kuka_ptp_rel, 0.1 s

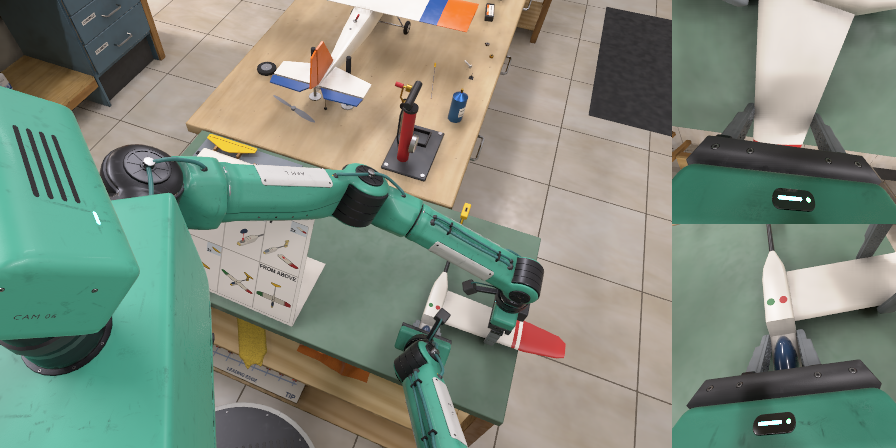R joints 62 4 -112 74 21 -26 -119, 571 191 21, 39 60 -70, 83 -55 -1, 37. L joints 62 16 -82 48 69 -72 0, 727 171 31, 0 0 -100, 55 83 0, 82. Torso joints 827. Base. Camera 275 -209 1065, 11 57 -81, 98 -19 0

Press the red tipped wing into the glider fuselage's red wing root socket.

R: GRIP(25.7)
L: PTP_REL {A1 0.03, A2 -0.14, A3 0.06, A4 -0.35, A5 0.03, A6 0.02, A7 -0.23}
L: GRIP(71.3)
